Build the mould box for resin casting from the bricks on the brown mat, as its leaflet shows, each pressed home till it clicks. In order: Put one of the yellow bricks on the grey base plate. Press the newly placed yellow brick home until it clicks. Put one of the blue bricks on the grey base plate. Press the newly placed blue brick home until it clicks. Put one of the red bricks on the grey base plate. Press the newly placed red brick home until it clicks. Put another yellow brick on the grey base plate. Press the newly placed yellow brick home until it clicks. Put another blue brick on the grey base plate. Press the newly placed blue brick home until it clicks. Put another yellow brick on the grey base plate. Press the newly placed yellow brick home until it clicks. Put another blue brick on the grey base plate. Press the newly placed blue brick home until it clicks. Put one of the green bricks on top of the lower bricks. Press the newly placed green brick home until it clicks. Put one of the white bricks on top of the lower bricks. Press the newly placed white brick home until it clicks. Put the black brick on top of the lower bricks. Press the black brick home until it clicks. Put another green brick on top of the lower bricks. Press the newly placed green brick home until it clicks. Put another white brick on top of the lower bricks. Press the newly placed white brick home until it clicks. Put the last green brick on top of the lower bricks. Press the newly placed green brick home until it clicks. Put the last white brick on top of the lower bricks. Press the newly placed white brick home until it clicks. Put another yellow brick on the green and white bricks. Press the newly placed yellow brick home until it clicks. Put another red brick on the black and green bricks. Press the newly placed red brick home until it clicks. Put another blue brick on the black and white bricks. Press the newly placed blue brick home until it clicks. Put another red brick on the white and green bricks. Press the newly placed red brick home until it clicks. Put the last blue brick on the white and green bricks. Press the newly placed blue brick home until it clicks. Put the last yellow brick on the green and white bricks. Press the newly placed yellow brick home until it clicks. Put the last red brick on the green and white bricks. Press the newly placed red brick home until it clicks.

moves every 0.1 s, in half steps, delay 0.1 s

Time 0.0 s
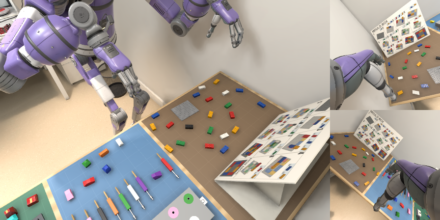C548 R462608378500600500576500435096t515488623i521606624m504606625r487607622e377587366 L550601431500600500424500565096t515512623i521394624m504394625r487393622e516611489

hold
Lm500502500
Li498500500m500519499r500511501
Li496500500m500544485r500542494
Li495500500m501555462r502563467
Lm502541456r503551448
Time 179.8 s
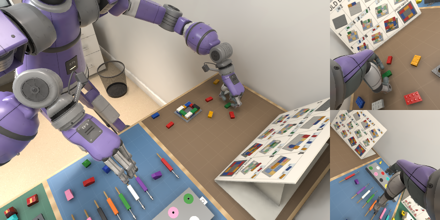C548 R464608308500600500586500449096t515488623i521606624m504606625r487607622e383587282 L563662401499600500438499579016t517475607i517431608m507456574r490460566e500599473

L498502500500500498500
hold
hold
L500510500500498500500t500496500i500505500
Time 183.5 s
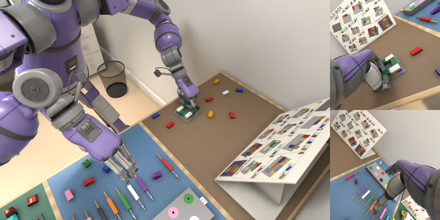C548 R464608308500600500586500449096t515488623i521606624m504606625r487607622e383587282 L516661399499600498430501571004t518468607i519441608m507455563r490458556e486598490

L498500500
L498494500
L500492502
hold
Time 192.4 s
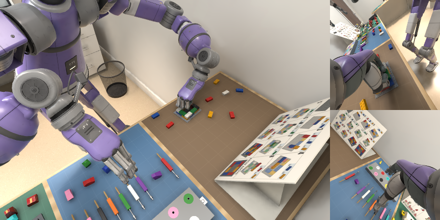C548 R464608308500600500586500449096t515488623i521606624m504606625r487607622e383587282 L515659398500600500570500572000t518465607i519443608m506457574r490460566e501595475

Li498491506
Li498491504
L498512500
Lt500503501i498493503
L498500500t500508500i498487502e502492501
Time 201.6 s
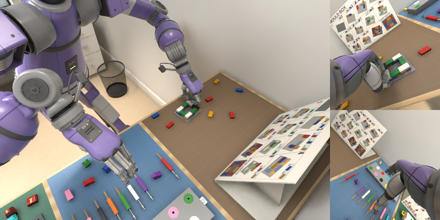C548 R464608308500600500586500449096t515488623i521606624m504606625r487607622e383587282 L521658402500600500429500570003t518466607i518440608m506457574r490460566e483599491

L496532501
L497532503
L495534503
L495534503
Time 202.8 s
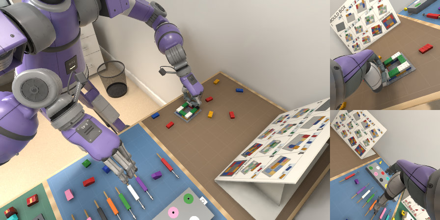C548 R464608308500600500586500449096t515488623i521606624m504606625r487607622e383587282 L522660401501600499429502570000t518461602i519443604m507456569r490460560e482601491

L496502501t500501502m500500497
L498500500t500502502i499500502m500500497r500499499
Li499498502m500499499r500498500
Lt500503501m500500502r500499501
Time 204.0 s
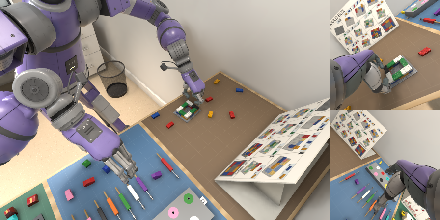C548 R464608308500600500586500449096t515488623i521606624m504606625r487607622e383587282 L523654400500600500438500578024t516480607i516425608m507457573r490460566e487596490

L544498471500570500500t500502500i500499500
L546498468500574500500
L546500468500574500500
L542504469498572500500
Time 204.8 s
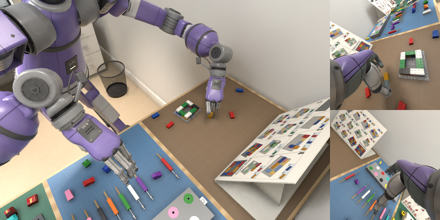C548 R464608308500600500586500449096t515488623i521606624m504606625r487607622e383587282 L540657388499600500527500596028t516483607i516423608m507457574r490460566e503601464

L509532496500516498500
L504514499
hold
hold
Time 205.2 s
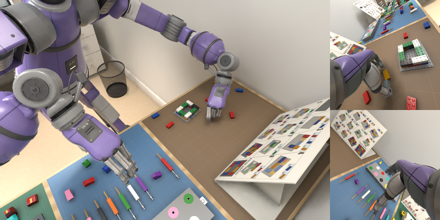C548 R464608308500600500586500449096t515488623i521606624m504606625r487607622e383587282 L542662387500600500537500593028t516483607i516423608m507457574r490460566e503602460

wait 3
L500500502
hold
hold
L502512501500498500500t500499500i500501500
L502522501t501494499i501505500
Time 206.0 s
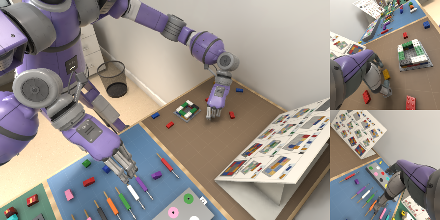C548 R464608308500600500586500449096t515488623i521606624m504606625r487607622e383587282 L542662388500600500537500593028t516483607i516423608m507457574r490460566e503603460

L500518502
Li501505500
Lt500498500i500505500
Li500505500
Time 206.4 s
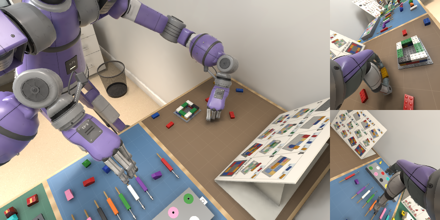C548 R464608308500600500586500449096t515488623i521606624m504606625r487607622e383587282 L542665388500600500536500593020t517478606i517428608m507457574r490460566e503603459

Lt499502500i500505500
Lt499504500i500502500
Lt500498499i500502499
L500498498t501493499i501505498m500500497r500500497
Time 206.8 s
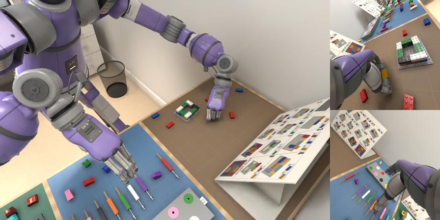C548 R464608308500600500586500449096t515488623i521606624m504606625r487607622e383587282 L542665388500600500536500593019t516479606i517433608m507457574r490460566e503603459

L500486498t501490498i501507497
L497470497500502500500m500500497r500500497
L481448498500510500500t500492498i501508497m500500497r500500497
L461436499500520500500m500500497r500500497
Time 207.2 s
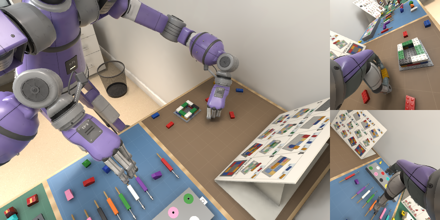C548 R464608308500600500586500449096t515488623i521606624m504606625r487607622e383587282 L541661387500600500537500593016t517476606i517433608m507457571r490460563e503602461

L440454500500532500500m500500497r500500497
L428484499500540502500m500500497r500500497
L428504499500540502500
L438508499500534500500m500500497r500499498
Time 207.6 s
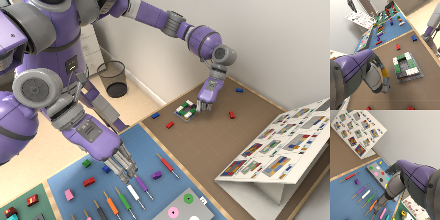C548 R464608308500600500586500449096t515488623i521606624m504606625r487607622e383587282 L529653387500600500558500581016t517475607i517433608m507457567r490460559e503601464

L454510499500524500500
L471512501500516502500
L487508499m500499498r499499499
L496504499
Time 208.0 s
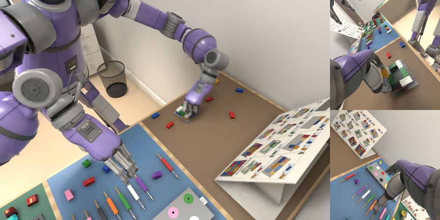C548 R464608308500600500586500449096t515488623i521606624m504606625r487607622e383587282 L520655387500600500570500571016t517475607i517433608m507457564r490459557e502602464

hold
Lm500499500r500499499
hold
L500510500
L502518500
L500518500
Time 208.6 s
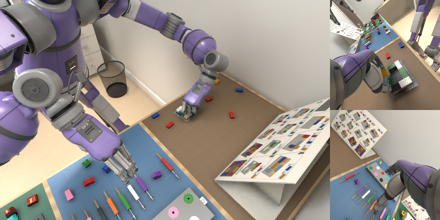C548 R464608308500600500586500449096t515488623i521606624m504606625r487607622e383587282 L520657387500600500570500571016t517475607i517433608m507455563r490457556e502603463

L502512500
L500510502
hold
L500500502
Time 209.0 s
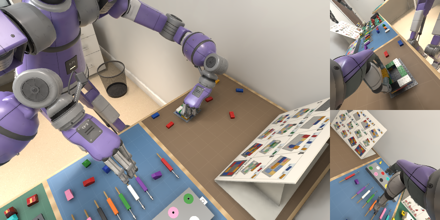C548 R464608308500600500586500449096t515488623i521606624m504606625r487607622e383587282 L520659387500600500570500571016t517475607i517433608m507455563r490457556e501603463

L498492500
L500492500
L500494500
hold
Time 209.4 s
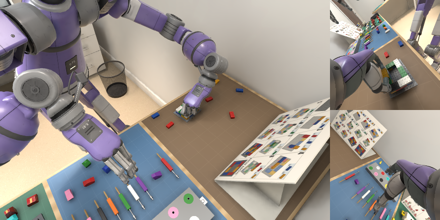C548 R464608308500600500586500449096t515488623i521606624m504606625r487607622e383587282 L520658387500600500570500571016t517475607i517433608m507455563r490457556e502603463

hold
L500502500
L500506500
L500508500
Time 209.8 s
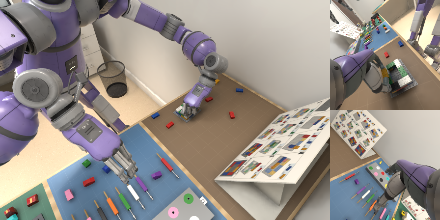C548 R464608308500600500586500449096t515488623i521606624m504606625r487607622e383587282 L520658387500600500570500571016t517475607i517433608m507455563r490457556e502603463

L500506500
L500504500
hold
hold
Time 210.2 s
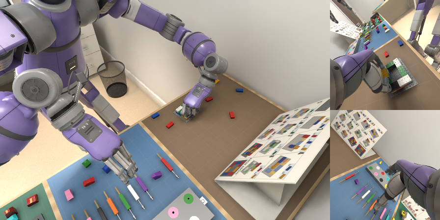C548 R464608308500600500586500449096t515488623i521606624m504606625r487607622e383587282 L520659387500600500570500571016t517475607i517433608m507455563r490457556e501603463

L498498500500502500500
L498496500
L500500500500502500500
L500504500
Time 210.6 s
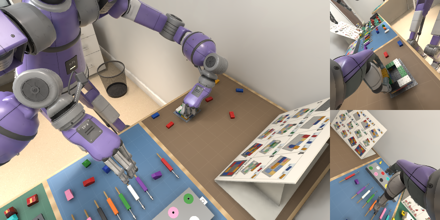C548 R464608308500600500586500449096t515488623i521606624m504606625r487607622e383587282 L520658387500600500571500570016t517475607i517433608m507455563r490457556e502603463

L500506500
L500506500
L500500500
L500494500
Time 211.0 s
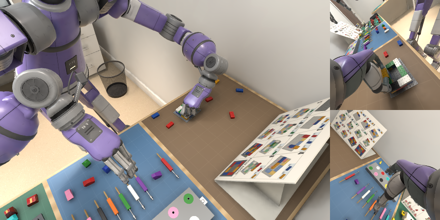C548 R464608308500600500586500449096t515488623i521606624m504606625r487607622e383587282 L520659387500600500571500570016t517475607i517433608m507455563r490457556e501603463

L500492500t499493497
hold
hold
hold
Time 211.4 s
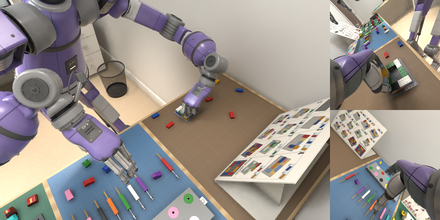C548 R464608308500600500586500449096t515488623i521606624m504606625r487607622e383587282 L520658387500600500571500570016t516475607i517433608m507455563r490457556e502603463

hold
L500502500502500501500
L500506500
L500508500
L500508500e502496501
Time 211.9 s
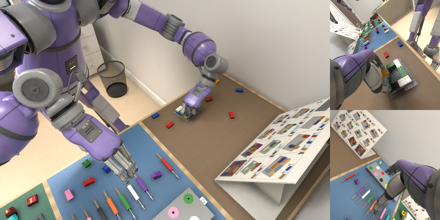C548 R464608308500600500586500449096t515488623i521606624m504606625r487607622e383587282 L520658387499600501571500570016t516475607i517433608m507455563r490457556e502603462

hold
L500498500
L500492500
hold
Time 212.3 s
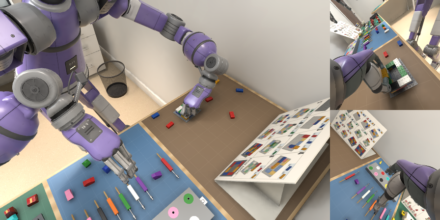C548 R464608308500600500586500449096t515488623i521606624m504606625r487607622e383587282 L520659387499600501571500570016t516475607i517433608m507455563r490457556e502603462

hold
hold
L498500500
L498502500
L498506500
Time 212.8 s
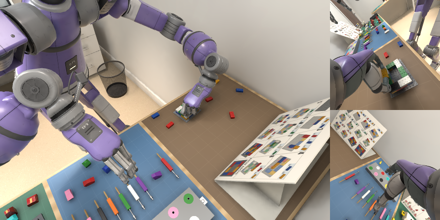C548 R464608308500600500586500449096t515488623i521606624m504606625r487607622e383587282 L520658387499600501571500570016t516475607i517433608m507455563r490457556e502602463

L500508500
L500508500
L500506500
L500500500
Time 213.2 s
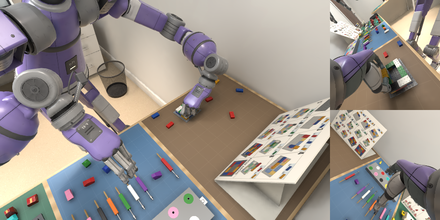C548 R464608308500600500586500449096t515488623i521606624m504606625r487607622e383587282 L520659387499600501571500570016t516475606i517433608m507455563r490457556e502603462

L500494500
L500492500
hold
hold
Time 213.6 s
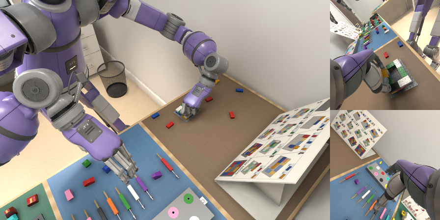C548 R464608308500600500586500449096t515488623i521606624m504606625r487607622e383587282 L520658387499600501571500570016t516475607i517433608m507455563r490457556e502602463

hold
L502502500
hold
L502506500
L500508500
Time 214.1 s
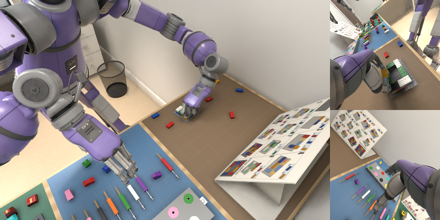C548 R464608308500600500586500449096t515488623i521606624m504606625r487607622e383587282 L520658387499600501571500570016t516475607i517433608m507455563r490457556e502603462

L500508500
hold
L500500500
L500494500
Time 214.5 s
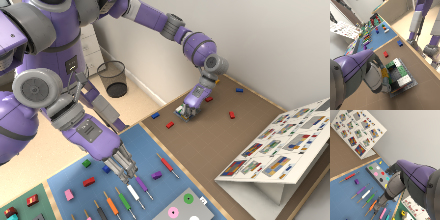C548 R464608308500600500586500449096t515488623i521606624m504606625r487607622e383587282 L520659387499600501571500570016t516475607i517433608m507455563r490457556e502603462

L500492500
hold
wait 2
L500502502500498500500
L499502502
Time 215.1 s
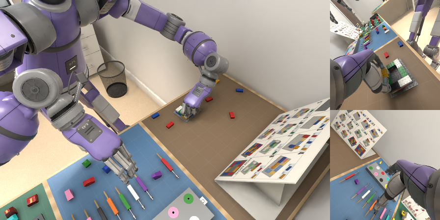C548 R464608308500600500586500449096t515488623i521606624m504606625r487607622e383587282 L520658387499600501571500570016t516475607i517433608m507455563r490457556e502602463

L498504500
L498508500
L500510500
hold
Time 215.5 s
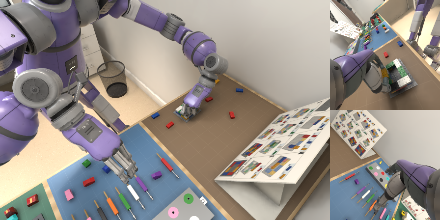C548 R464608308500600500586500449096t515488623i521606624m504606625r487607622e383587282 L520659387499600501571500571016t516475606i517433608m507455563r490457556e502603463

L500500500
L500494500
L500492500
hold
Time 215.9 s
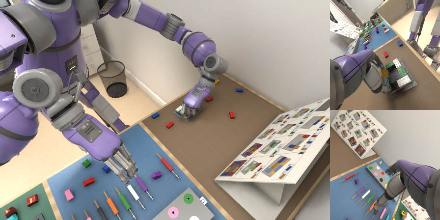C548 R464608308500600500586500449096t515488623i521606624m504606625r487607622e383587282 L520659387499600501571500571016t516475607i517433608m507455563r490457556e502603463

hold
hold
L500504500
L500506500
L500506500
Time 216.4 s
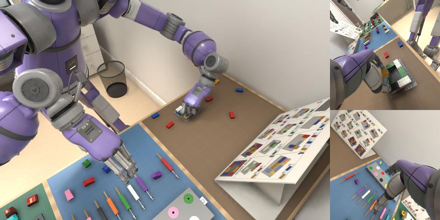C548 R464608308500600500586500449096t515488623i521606624m504606625r487607622e383587282 L520658387499600501571500571016t516475607i517433608m507455563r490457556e502603463

hold
hold
hold
Lt499497498i501505498
Lt499500500i500501500
